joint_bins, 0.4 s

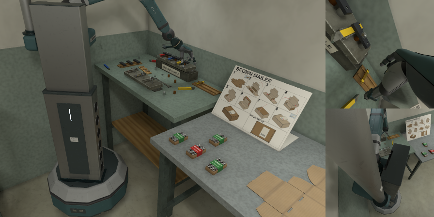R joints 79 59 87 -12 -35, 183 -675 987, -29 -30 -91, 61 -79 7, 57, tips 15 -2 124, 15 95 126, 6 44 74. Torso joints 820. Base. Camera -1365 -533 1536, 87 1 -50, 3 -100 4

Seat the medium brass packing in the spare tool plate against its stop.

133 176 39 176 118 150 128 128 128 128 128 128 128 128 128 128 128 128 128
